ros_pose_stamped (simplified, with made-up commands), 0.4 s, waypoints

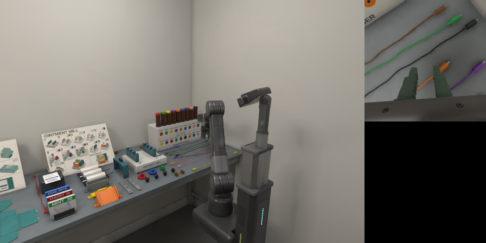R 572 -359 98, 41 -22 -89, -47 -88 0, 24. Base. Camera -720 867 732, 77 -58 -27, -60 -80 -1
pose: {position: {x: 0.5719, y: -0.3590, z: 0.0975}, orientation: {x: 0.942, y: -0.238, z: 0.232, w: 0.057}}
gripper: {position: 0.0243}
base: {forward: 0.0000, left: 0.0000, turn_left: 0.000}

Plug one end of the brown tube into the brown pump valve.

pose: {position: {x: 0.6288, y: -0.4103, z: 0.0966}, orientation: {x: 0.857, y: -0.443, z: 0.235, w: 0.120}}
base: {forward: 0.0002, left: -0.0001, turn_left: 0.000}
